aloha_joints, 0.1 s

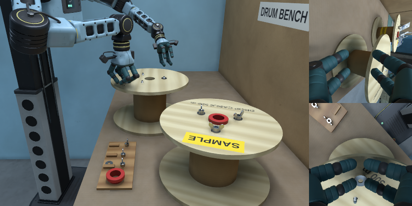R joints 36 58 -56 124 -120 92 97, 370 -214 991, 0 0 -100, -77 64 0, 9, tips 19 -13 109, 19 12 109, -19 14 110, -19 -14 110. L joints 64 60 -95 92 -36 28 -92, 521 151 1005, 32 -78 -54, 10 -54 84, 38, tips 19 27 131, 19 -27 131, -19 -27 131, -19 27 131. Torso joints 851. Base. Camera 571 -1084 1299, -9 91 -40, 100 10 0
[1.118, 1.045, -1.652, 1.603, -0.626, 0.493, -1.601, 0.34, 0.019, 0.027, 0.131, 0.019, -0.027, 0.131, -0.019, -0.027, 0.131, -0.019, 0.027, 0.131, 0.634, 1.010, -0.985, 2.160, -2.086, 1.610, 1.692, 0.08, 0.019, -0.013, 0.109, 0.019, 0.012, 0.109, -0.019, 0.014, 0.110, -0.019, -0.014, 0.110, 0.851, 0.000, 0.000, 0.000]

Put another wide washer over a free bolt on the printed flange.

[1.118, 1.045, -1.652, 1.603, -0.626, 0.493, -1.601, 0.34, 0.019, 0.028, 0.131, 0.019, -0.028, 0.131, -0.019, -0.028, 0.130, -0.019, 0.027, 0.131, 0.634, 1.010, -0.985, 2.161, -2.085, 1.611, 1.692, 0.08, 0.019, -0.013, 0.109, 0.019, 0.012, 0.109, -0.019, 0.011, 0.109, -0.019, -0.011, 0.108, 0.851, 0.000, 0.000, 0.000]
